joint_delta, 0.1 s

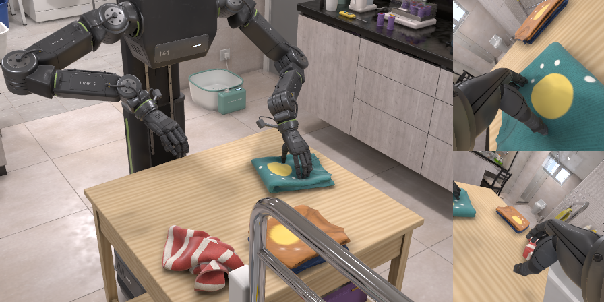R joints 40 77 -60 136 27 -46 63, 449 -215 1002, 22 15 -96, 94 24 26, 57, tips 12 4 104, 18 74 105, 3 74 105, -11 75 102, -23 76 91. L joints 27 40 -53 105 17 -61 48, 507 153 840, 3 -1 -100, -99 14 -3, 81, tips 12 13 102, 18 -89 104, 4 -90 105, -11 -90 102, -23 -87 86. Torso joints 790. Base. Camera 1649 -850 1776, -72 48 -50, 56 83 -1

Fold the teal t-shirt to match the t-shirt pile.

R501499500499501499499501t500500500i500500500m500500500r500500500l500501500 L489506514499483484528499t498498501i499499500m500500500r500500500l500500500 B500500500
